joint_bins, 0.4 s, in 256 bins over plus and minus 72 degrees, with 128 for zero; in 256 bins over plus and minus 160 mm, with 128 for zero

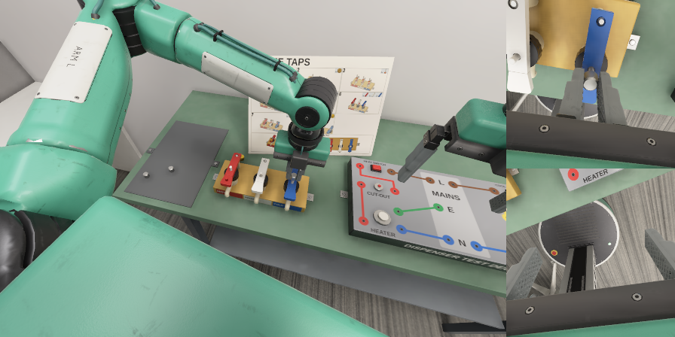R joints 114 45 -84 128 -63 97 -95, 395 -156 288, 0 0 -100, 0 -100 0, 110. L joints 106 29 -107 121 98 -76 99, 451 73 116, 0 1 -100, 20 -98 -1, 15. Torso joints 617. Base. Head 25 52. Camera 123 31 547, 55 26 -79, 43 -90 0

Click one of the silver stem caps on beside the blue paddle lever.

128 128 128 128 128 128 128 255 127 128 127 128 126 129 128 19 128 128 128 128 128 128
